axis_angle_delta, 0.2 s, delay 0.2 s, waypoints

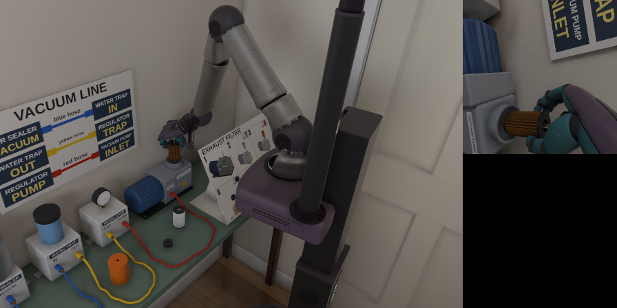R 563 -110 211, 23 -45 -86, 89 45 0, 37, tips 15 21 124, 24 73 125, 7 73 125, -10 40 61, -21 40 55. Base. Camera -244 902 1015, 40 -74 -54, -86 -51 6

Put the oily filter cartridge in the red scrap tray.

position: -0.1 -0.3 8.6; rotation: 0.20 -0.69 0.70 0.5; gripper: 2.2; thumb: 0.1 2.0 -0.5; index: -0.1 -1.0 -0.2; middle: 0.0 -1.0 -0.3; ring: 0.0 0.0 -0.3; little: 0.0 0.1 -0.3
base: 0.0 0.0 0.0
